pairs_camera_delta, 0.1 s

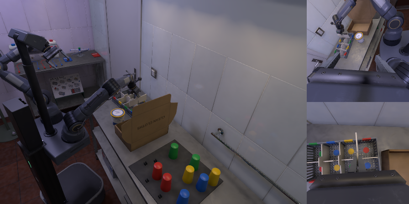R -133 -54 1674, 29 58 76, 66 46 -60, 3. L -681 -292 1437, 70 67 26, -54 73 -41, 110. Base. Camera 1982, 6 -82 -57

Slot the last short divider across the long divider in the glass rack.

R: position x=+1 y=+17 z=+11 rotation rx=+0.1 ry=+0.0 rz=+0.0 grip=-3 | L: position x=+0 y=+0 z=+0
